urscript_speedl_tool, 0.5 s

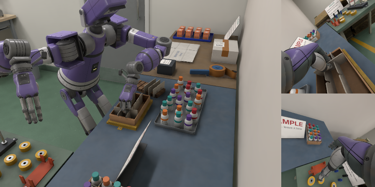R -379 467 647, 0 100 0, 40 0 -92, 96, tips 15 -12 123, 21 106 124, 4 106 125, -13 107 122. L -89 679 922, 0 100 -7, 34 7 94, 0, tips 17 -39 124, 23 -52 125, 8 -52 125, -10 -43 56. Base. Camera 741, -1 53 85, 100 2 0

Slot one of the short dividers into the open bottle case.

speedl(in_tool([0.000, 0.000, 0.000, 0.00, 0.00, 0.00]), a=5) # right
rq_move(0) # right
set_thumb([0.000, 0.000, 0.000]) # right
set_index([0.000, 0.000, 0.000]) # right
set_middle([0.000, 0.000, 0.000]) # right
set_ring([0.000, 0.000, 0.000]) # right
speedl(in_tool([0.000, 0.000, 0.004, 0.00, 0.00, 0.00]), a=5) # left
rq_move(255) # left
set_thumb([-0.003, -0.001, -0.001]) # left
set_index([0.000, 0.000, 0.000]) # left
set_middle([0.000, 0.000, 0.000]) # left
set_ring([0.000, 0.000, 0.000]) # left
set_base([0.000, 0.000, 0.000])
